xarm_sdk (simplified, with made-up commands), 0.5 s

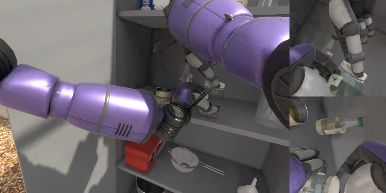R 963 -207 163, 16 -64 -75, 97 24 0, 47, tips 25 32 218, 26 130 219, 11 79 109, -18 75 98, -38 74 89. L 955 -214 74, 74 -63 -25, -68 -67 -31, 92, tips 26 -25 217, 37 -147 220, 7 -139 220, -22 -137 213, -48 -141 191. Camera 217 -215 292, 87 39 -31, 42 -90 6
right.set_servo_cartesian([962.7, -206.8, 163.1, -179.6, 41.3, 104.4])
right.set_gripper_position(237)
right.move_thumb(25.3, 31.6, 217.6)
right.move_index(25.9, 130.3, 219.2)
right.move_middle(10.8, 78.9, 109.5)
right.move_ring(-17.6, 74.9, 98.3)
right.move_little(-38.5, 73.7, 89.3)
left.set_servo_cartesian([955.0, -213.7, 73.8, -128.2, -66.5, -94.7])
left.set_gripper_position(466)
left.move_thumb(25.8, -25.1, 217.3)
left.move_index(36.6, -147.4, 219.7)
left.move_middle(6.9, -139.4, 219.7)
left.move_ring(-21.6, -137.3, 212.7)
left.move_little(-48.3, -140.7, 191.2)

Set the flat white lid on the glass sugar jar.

right.set_servo_cartesian([962.5, -206.3, 162.7, -179.9, 42.2, 101.2])
right.set_gripper_position(162)
right.move_thumb(28.7, 62.4, 211.7)
right.move_index(29.5, 100.3, 213.3)
right.move_middle(11.3, 78.4, 109.8)
right.move_ring(-17.8, 75.4, 97.6)
right.move_little(-37.4, 72.8, 89.7)
left.set_servo_cartesian([955.1, -213.7, 73.3, -127.9, -66.6, -94.9])
left.set_gripper_position(390)
left.move_thumb(27.4, -51.5, 213.5)
left.move_index(36.7, -131.9, 218.3)
left.move_middle(6.8, -128.7, 217.2)
left.move_ring(-21.6, -137.1, 212.7)
left.move_little(-48.3, -141.0, 191.2)
